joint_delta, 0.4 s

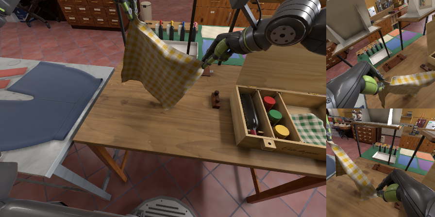R joints 113 45 -100 107 86 -50 77, 521 -64 268, -3 52 -85, 100 4 -1, 0, tips 12 43 124, 19 50 125, 6 45 63, -10 43 56, -22 42 51. L joints 109 39 -74 76 91 -82 34, 580 175 377, -4 -25 -97, -98 18 0, 0, tips 13 -41 124, 21 -51 126, 6 -45 63, -10 -43 56, -22 -42 51. Torso joints 364. Base. Head 8 50. Camera 99 11 528, 63 9 -77, 14 -99 0

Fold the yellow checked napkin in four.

R572444488477492366562500t505516493i500484492m500499501r500500500l501499501 L493495474507469509464501t504483493i499517492m500500500r500500500l500500500 B500500500 E500500
